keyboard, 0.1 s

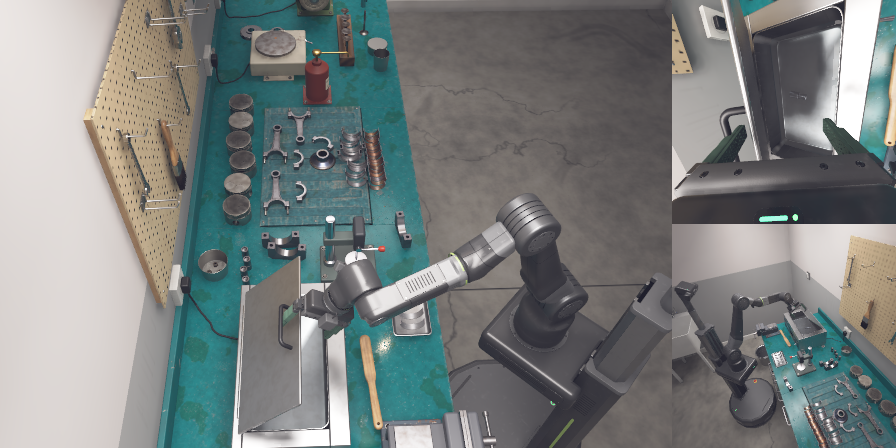R -52 1290 723, -52 85 -2, 85 52 3, 110. Camera 1576, 1 78 62, 100 -1 0

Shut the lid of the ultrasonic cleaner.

> d15 f16 w1 j1
